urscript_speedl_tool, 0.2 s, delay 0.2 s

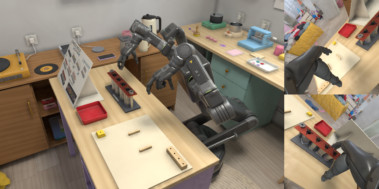R -79 693 1319, 1 100 0, -82 0 -57, 96, tips 15 -12 123, 24 105 124, 6 106 125, -10 40 66, -22 39 60. L 90 639 968, 1 100 0, 98 -1 22, 96, tips 15 12 123, 24 -105 124, 6 -106 125, -10 -40 66, -22 -39 60. Base. Camera 878, 0 57 82, 100 0 0

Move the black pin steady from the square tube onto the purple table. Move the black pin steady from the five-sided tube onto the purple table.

speedl(in_tool([0.013, -0.004, -0.005, 0.00, -0.02, 0.00]), a=5) # right
rq_move(0) # right
set_thumb([0.000, 0.000, 0.000]) # right
set_index([0.000, 0.000, 0.000]) # right
set_middle([0.000, 0.000, 0.000]) # right
set_ring([0.000, 0.000, 0.000]) # right
set_little([0.000, 0.000, 0.000]) # right
speedl(in_tool([-0.011, 0.009, 0.000, 0.00, 0.02, 0.00]), a=5) # left
rq_move(0) # left
set_thumb([0.000, 0.000, 0.000]) # left
set_index([0.000, 0.000, 0.000]) # left
set_middle([0.000, 0.000, 0.000]) # left
set_ring([0.000, 0.000, 0.000]) # left
set_little([0.000, 0.000, 0.000]) # left
set_base([0.043, -0.206, 0.47])
